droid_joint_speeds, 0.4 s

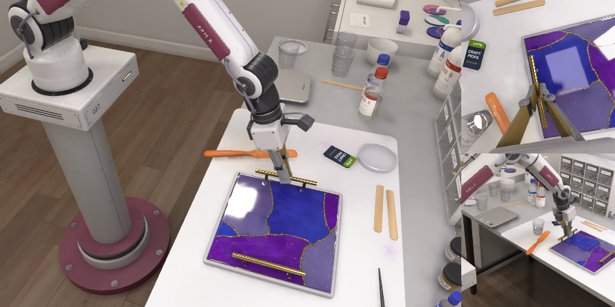R joints 10 49 84 7 27 -17, 695 -105 55, 33 0 -94, 1 -100 1, 8. Camera 737 -727 721, -20 69 -70, 96 30 2

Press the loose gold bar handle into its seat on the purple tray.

[0.00, 0.03, -0.03, 0.01, 0.03, -0.01, 1.00]
